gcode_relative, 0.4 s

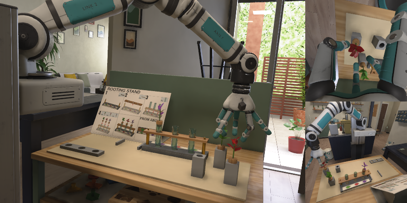R 541 -465 1049, 0 1 -100, 60 80 0, 62, tips 0 -39 146, 111 -36 131, 23 31 146, -23 32 147, -113 -37 129. Base. Camera -370 -660 1282, 85 51 -15, 52 -85 6

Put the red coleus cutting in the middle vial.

G91 G1 X-0.2 Y-0.1 Z-63.3 A0.0 B0.0 C0.0 S47.1
M100 (thumb) 0.0 6.3 0.0
M100 (middle) -4.0 -5.3 0.0
M100 (ring) 4.1 -5.4 0.0
